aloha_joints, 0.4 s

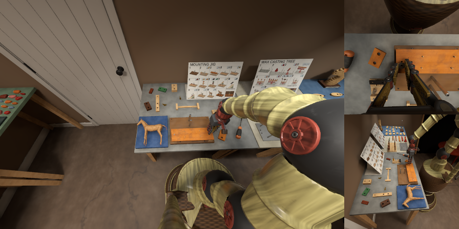R joints 13 -16 34 125 0 37 -19, 352 -76 87, 0 0 -100, -9 100 0, 19. Torso joints 175. Base. Head 0 58. Camera 42 191 802, 52 0 -85, 0 -100 0
[0.234, -0.274, 0.592, 2.181, 0.002, 0.644, -0.323, 0.15, 0.175, 0.000, 0.000, 0.000, -0.003, 1.020]

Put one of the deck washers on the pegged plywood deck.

[0.236, -0.273, 0.604, 2.192, 0.001, 0.620, -0.324, 0.10, 0.175, 0.000, 0.000, 0.000, -0.003, 1.020]
